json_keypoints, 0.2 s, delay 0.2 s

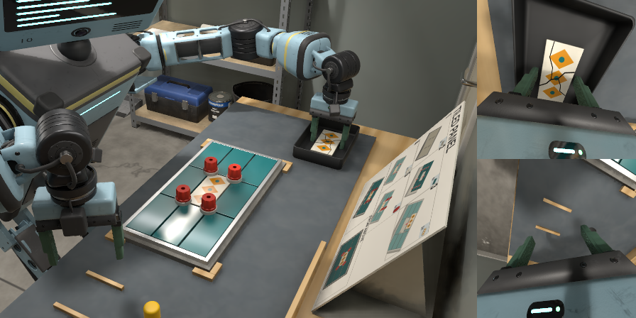R 442 -344 122, 0 0 -100, 82 58 0, 90. L 647 343 29, 0 0 -100, -100 -1 0, 69. Base. Camera 873 -727 666, -34 76 -55, 90 44 4
{"right": {"points": [441.2, -344.6, 242.4, 396.8, -376.3, 122.1, 486.8, -312.3, 122.6]}, "left": {"points": [647.3, 342.2, 149.1, 602.1, 342.1, 29.3, 691.3, 343.4, 28.9]}, "base": [0.0, 0.0, 0.000]}

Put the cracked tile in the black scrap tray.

{"right": {"points": [441.1, -344.5, 242.5, 396.6, -376.3, 122.2, 486.7, -312.3, 122.8]}, "left": {"points": [645.8, 342.4, 181.9, 600.8, 342.3, 62.0, 690.0, 343.6, 61.7]}, "base": [0.1, 0.0, 0.000]}
